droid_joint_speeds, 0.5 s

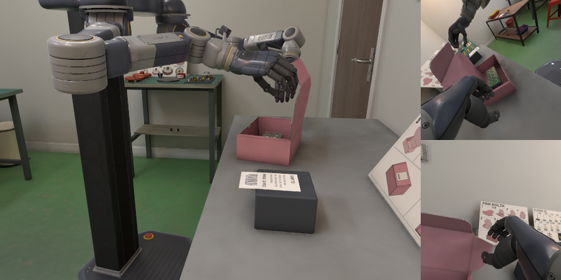R joints 63 81 -93 127 16 -60 105, 519 -150 1025, 53 38 -76, 85 -30 44, 39, tips 15 20 124, 21 75 125, 4 74 125, -12 75 122, -27 77 109. L joints 52 78 -79 77 113 -84 -67, 486 191 933, -3 -6 -100, 4 100 -6, 33, tips 15 -23 124, 21 -71 125, 4 -71 125, -13 -71 121, -28 -73 109. Torso joints 533. Base. Camera 587 -973 1158, -28 91 -32, 96 29 -1

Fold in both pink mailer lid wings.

[0.51, 0.07, -0.21, -0.28, 0.75, 1.02, -0.20, 0.67, 0.001, 0.009, 0.000, 0.000, -0.005, -0.001, 0.000, -0.004, 0.000, 0.000, -0.004, 0.000, 0.000, -0.003, 0.000, 0.16, -0.10, 0.06, -0.02, 0.10, 0.20, 0.41, 0.64, 0.000, 0.000, 0.000, 0.000, -0.003, 0.000, 0.000, 0.000, 0.000, 0.000, -0.003, 0.000, 0.000, 0.000, 0.000, 0.004, 0.000, 0.000, 0.000]
